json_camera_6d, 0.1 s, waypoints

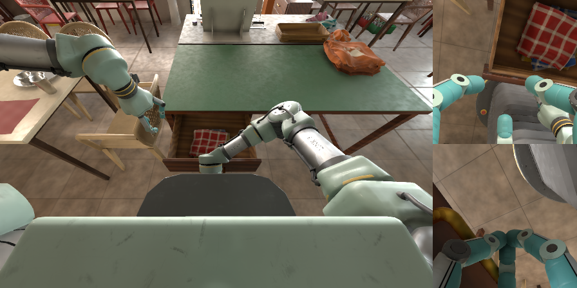R -21 176 718, 0 46 89, -84 47 -25, 0, tips 0 -6 147, 7 5 147, -5 6 147. L -227 -83 525, 8 40 91, 73 -65 22, 50, tips 0 33 147, 28 -17 146, -29 -17 147. Base. Head 0 58. Camera 1388, 0 -53 -85
{"right": {"position": [-0.021, 0.176, 0.718], "rotation": [0.535, 0.749, -0.391, -0.845, 0.474, -0.248], "gripper": 0.000, "thumb": [0.000, -0.006, 0.147], "index": [0.007, 0.005, 0.147], "middle": [-0.005, 0.006, 0.147]}, "left": {"position": [-0.227, -0.083, 0.525], "rotation": [-0.683, -0.644, 0.345, 0.726, -0.652, 0.218], "gripper": 0.050, "thumb": [0.000, 0.033, 0.147], "index": [0.028, -0.017, 0.146], "middle": [-0.029, -0.017, 0.147]}, "base": [0.000, 0.000, 0.000], "head": [-0.001, 1.012]}

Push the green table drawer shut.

{"right": {"position": [-0.020, 0.156, 0.732], "rotation": [0.529, 0.763, -0.372, -0.849, 0.472, -0.239], "gripper": 0.000, "thumb": [0.000, 0.008, 0.138], "index": [-0.012, -0.006, 0.134], "middle": [0.010, -0.006, 0.134]}, "left": {"position": [-0.227, -0.084, 0.526], "rotation": [-0.683, -0.641, 0.351, 0.726, -0.651, 0.223], "gripper": 0.051, "thumb": [0.000, 0.033, 0.147], "index": [0.029, -0.017, 0.147], "middle": [-0.029, -0.017, 0.147]}, "base": [0.000, 0.001, 0.000], "head": [-0.003, 1.010]}
